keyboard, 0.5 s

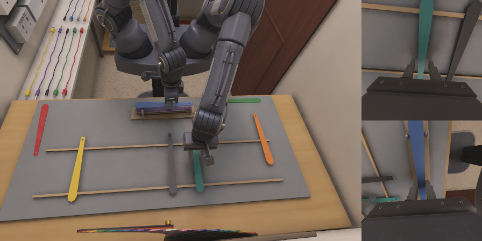R 3 646 475, 0 100 0, -8 0 100, 19. L 107 689 288, 0 100 0, -100 0 -8, 35. Base. Camera 1552, 6 85 52, 100 -7 0

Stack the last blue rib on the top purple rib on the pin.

R> f19 x6 L> f9
